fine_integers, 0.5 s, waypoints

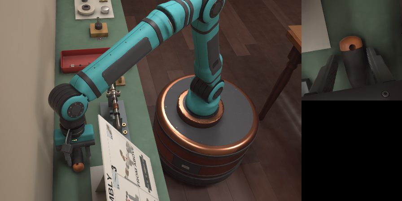R 768 343 859, 3 24 -97, 99 -12 0, 48. Camera 783 827 1684, -29 -59 -75, -93 36 8
76821,34319,85902,-22226,-19600,-2736,4788

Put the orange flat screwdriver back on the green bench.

75646,33343,100985,-22230,-19602,-2748,4788
